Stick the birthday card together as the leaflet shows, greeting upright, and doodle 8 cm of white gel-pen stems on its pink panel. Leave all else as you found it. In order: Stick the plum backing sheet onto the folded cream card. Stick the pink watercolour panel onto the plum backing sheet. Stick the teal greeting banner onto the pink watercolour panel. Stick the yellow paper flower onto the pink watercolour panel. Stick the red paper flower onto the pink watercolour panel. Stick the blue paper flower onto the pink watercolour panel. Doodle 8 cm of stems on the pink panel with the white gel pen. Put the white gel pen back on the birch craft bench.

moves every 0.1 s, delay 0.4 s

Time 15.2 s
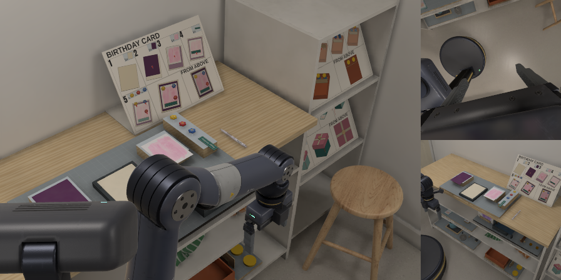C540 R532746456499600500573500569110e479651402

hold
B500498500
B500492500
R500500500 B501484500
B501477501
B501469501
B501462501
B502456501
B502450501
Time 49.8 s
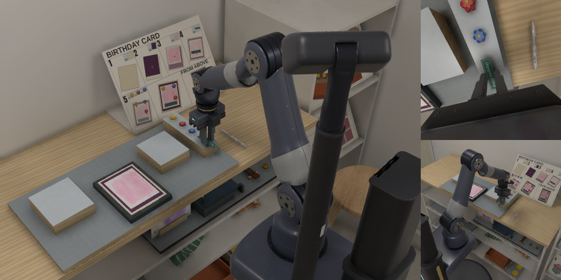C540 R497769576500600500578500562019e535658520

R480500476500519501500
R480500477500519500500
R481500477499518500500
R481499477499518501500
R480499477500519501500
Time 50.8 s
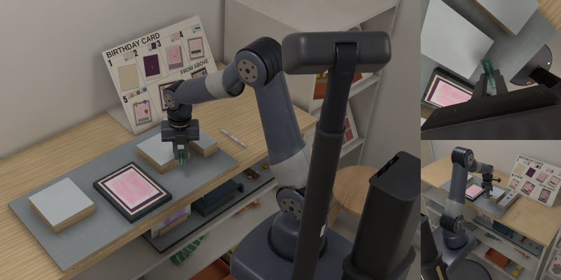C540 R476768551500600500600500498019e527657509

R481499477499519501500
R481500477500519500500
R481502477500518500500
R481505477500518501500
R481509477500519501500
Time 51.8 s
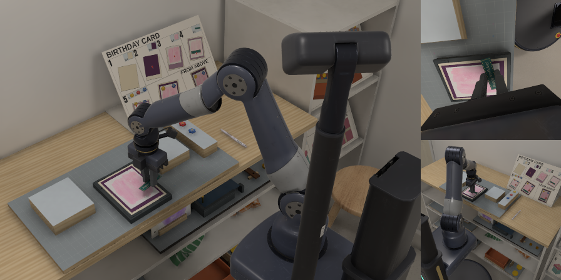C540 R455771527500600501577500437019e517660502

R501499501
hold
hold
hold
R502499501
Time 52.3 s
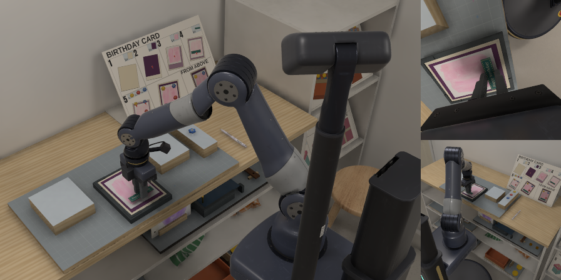C540 R450775521500600500566500424019e512662500

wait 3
R501505501500500500490
R501510501
R501509501
R501505500500500500510
R501502500500500500508
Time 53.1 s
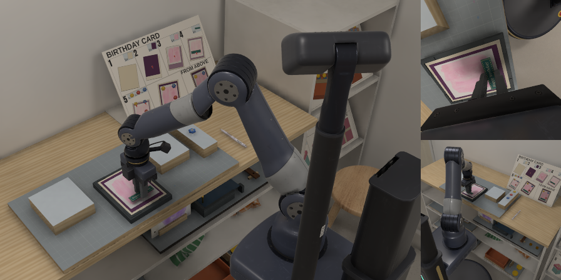C540 R450775521500600500566500425019e512662500

hold
hold
hold
hold
R501496500
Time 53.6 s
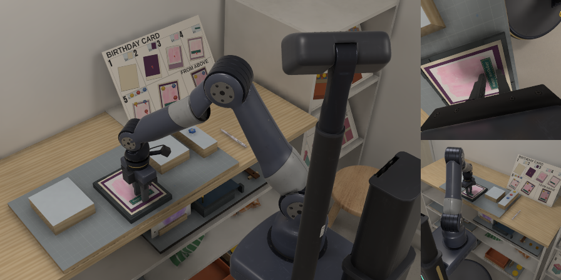C540 R450778522500600500566500425027e510664501

R501494500500500500473
R501495500
hold
hold
hold
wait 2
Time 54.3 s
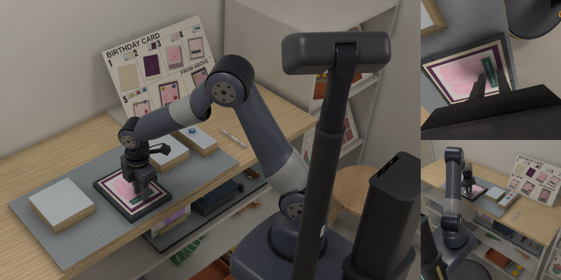C540 R450777522500600500566500425027e511663501

hold
hold
hold
hold
hold
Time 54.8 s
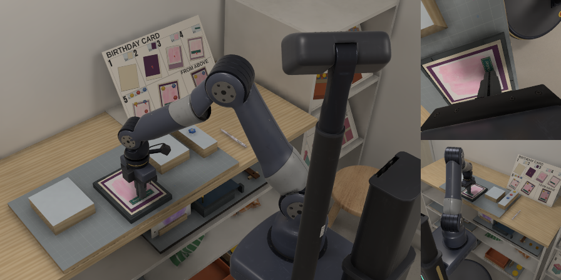C540 R450777522500600500566500425000e511663501

R501500500
R501502500
R501505501
R501504501
hold
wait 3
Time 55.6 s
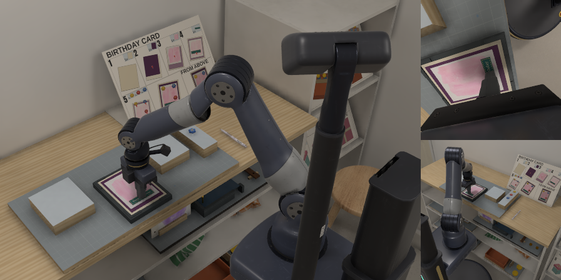C540 R450778522500600500566500425000e510664501

R501491500
R502482503500498500533
R505478516500492501500
R507480530500485500500
R509483537500482500500
R509487538500481500500
R509492538500481500500
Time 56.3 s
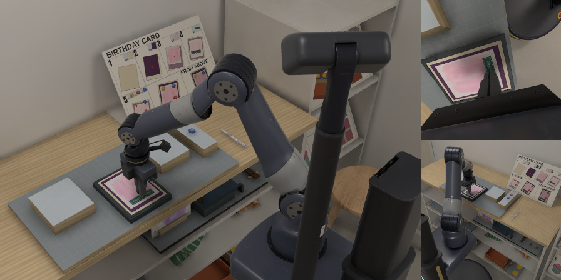C540 R451772525500600500570500428011e514661501

R509496538501481500500
R509499538501481500500
R509499538500481500500
R509499537500481499500
R509500537501481499500
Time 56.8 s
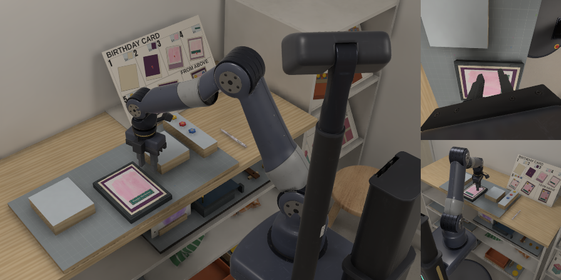C540 R454766543500600499588500453033e516661507

R509500537501481500500
R509499537500482500500
R509498538500482500500
R509499537500481500500
R509500537501481500500
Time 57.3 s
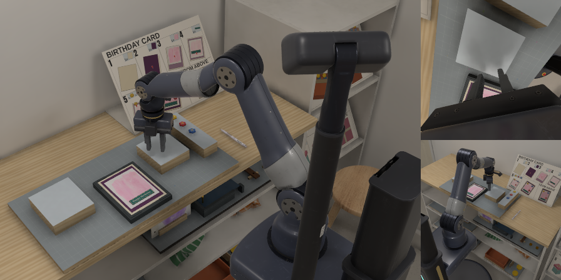C540 R459766563501600500599499487033e516665517

R509500537501481500500
R509499537500481500500
R509499538500481500500
R509499537501482500500
R509499536501482500500
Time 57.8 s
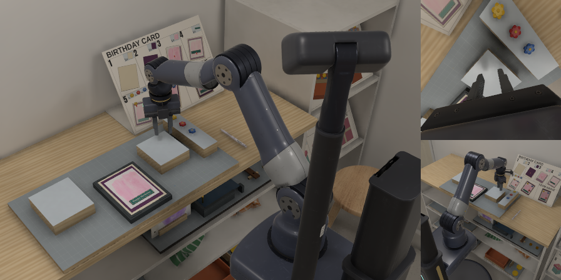C540 R464766586500600500597500526033e516672530

R509499537500481500500
R509499534500482500500
R506499521501489500500
hold
hold
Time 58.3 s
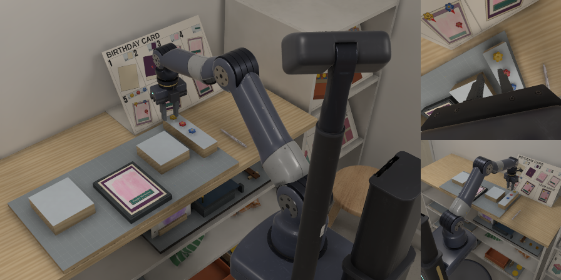C540 R468766606500600499581500558033e516682542

hold
hold
hold
hold
R500499499
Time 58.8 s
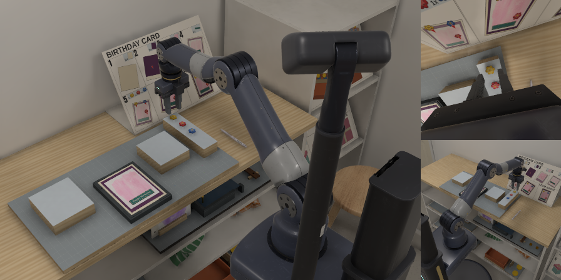C540 R470766612500600500575500566033e517685545

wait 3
R500510499
R500520499499500500500
R500519499
R500510499
R500504499
hold
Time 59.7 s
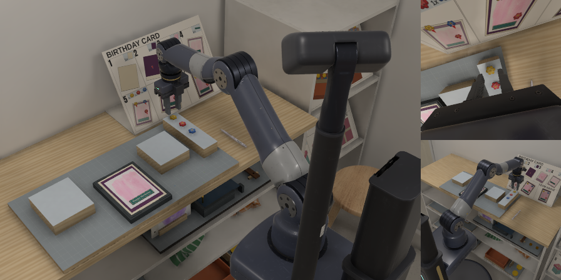C540 R469768611500600500575500566033e516686545

hold
R501499500500500500492
hold
R501499499500500500492
R501499499500500501492
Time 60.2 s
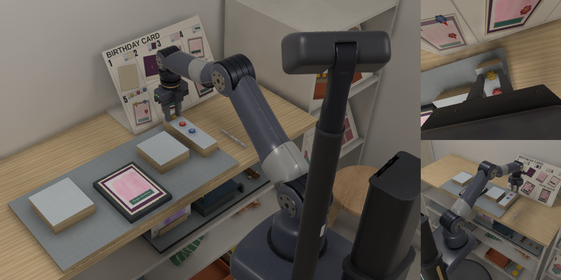C540 R469774611500600499575500566033e515688546

hold
R501499500500500500492
hold
R501499499500500500492
hold
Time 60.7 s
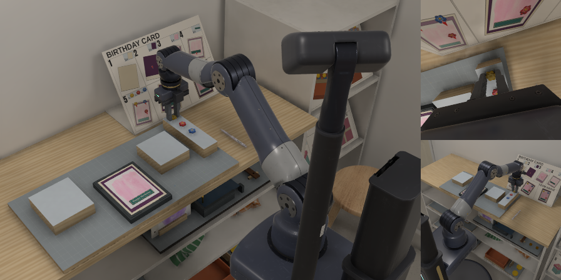C540 R469773611500600499575501566022e516688546

hold
hold
R498490495
R494482489
R487485474
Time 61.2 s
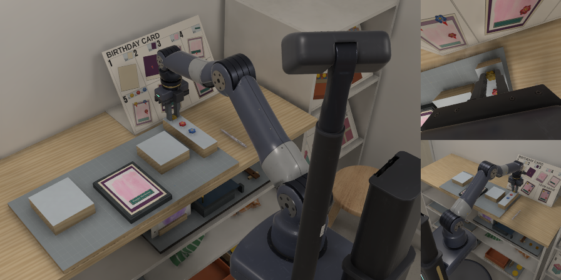C540 R469773611500600499575501566021e516688546

R480495461
R475499455
R475499454
R476499454
R476499454
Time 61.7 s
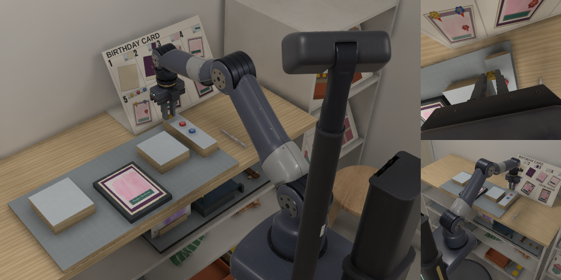C540 R463769601500600499575500566021e514682539

R475499454
R475498454
R476499454
R476499454
R476499455
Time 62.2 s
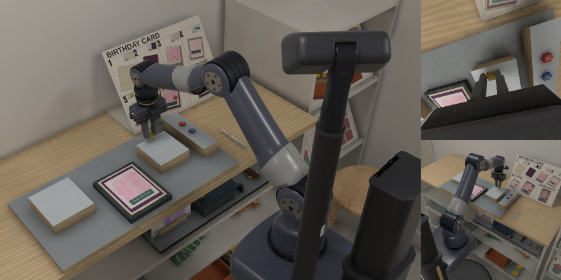C540 R449768576500600500575500566021e509676527

R477500455
R479503459
R480507463
R482510467
R485511471
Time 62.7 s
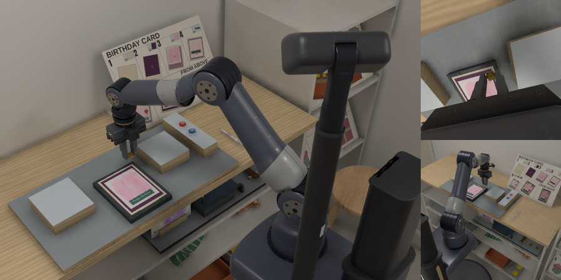C540 R436769552500600500575500566021e503674515

R492507482
hold
R501499500
hold
R501500501
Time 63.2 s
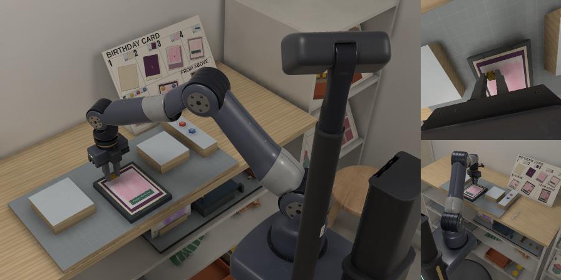C540 R427773536501600500575500566021e497676508

R501506502
R501511502
R502511501
R502507501
R501503500
hold
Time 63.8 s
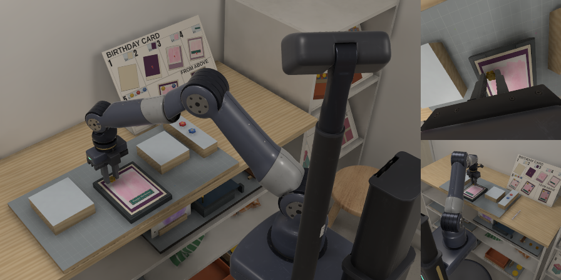C540 R426775536500600499575500566021e496678509

hold
hold
hold
R501501500
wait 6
R501501500500500500511
hold
hold
hold
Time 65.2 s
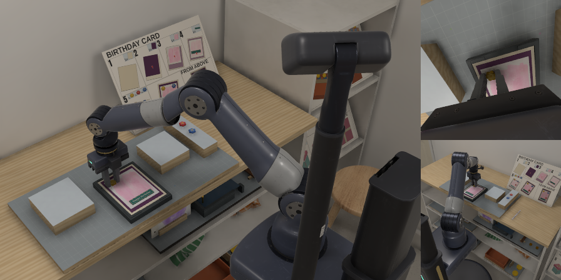C540 R427778536500600499575500566021e496678509

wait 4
R502499501
hold
hold
hold
R502490500
R504480502
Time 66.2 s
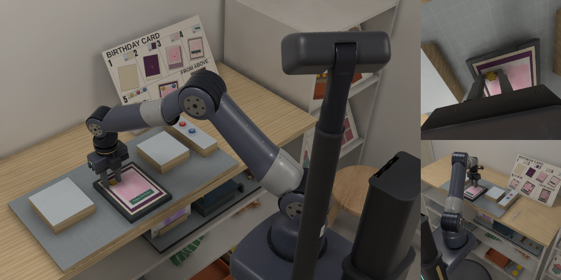C540 R427778536500600499575500566032e495678509

R513476514
R523478528
R528482535
R529487537
R531493538
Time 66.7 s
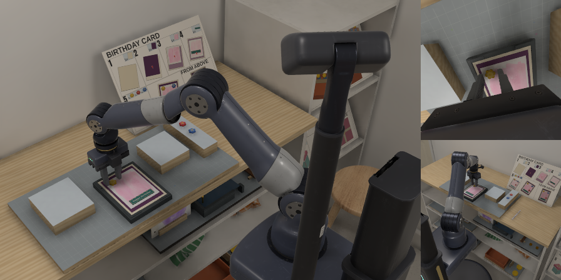C540 R428773537500600500575500566032e499675510

R531497539501500500500
R531499539
R531499538
R531499538
R531499539
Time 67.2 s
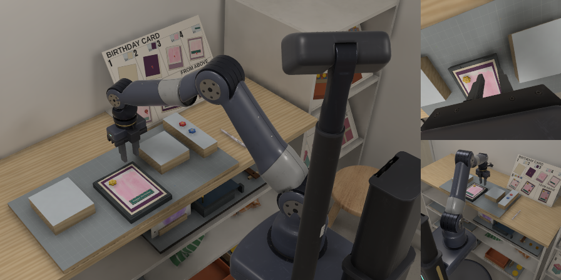C540 R441767554500600499575501566032e507671516

R531499539
R531499539
R531499538
R531499538
R531499538
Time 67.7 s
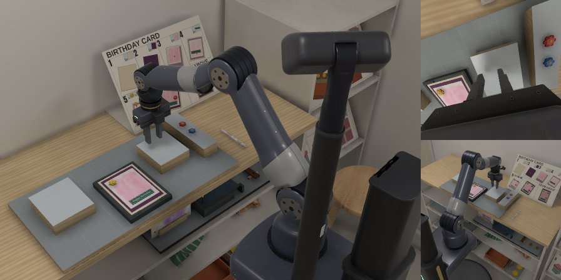C540 R459766578500600500575500566032e516671527

R528500535
R518499522
R507499507
hold
hold
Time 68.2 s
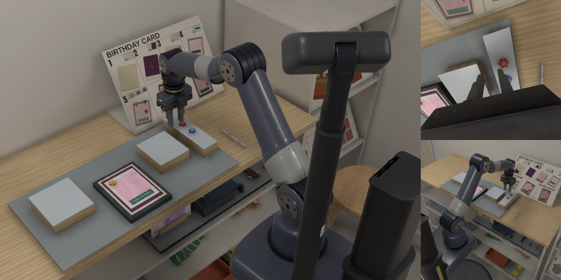C540 R474766597500600500575500566032e521673535

hold
hold
R500499499
hold
R500499499
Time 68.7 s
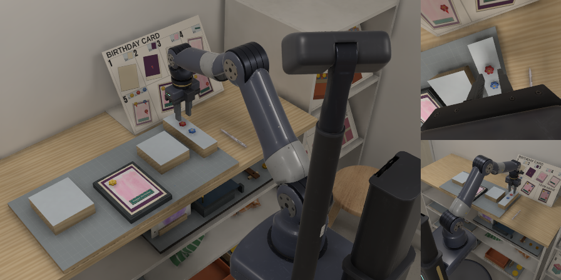C540 R478766602500600500575500566032e523675538

hold
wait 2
R499510499
R498520499
R499518499
R500510499
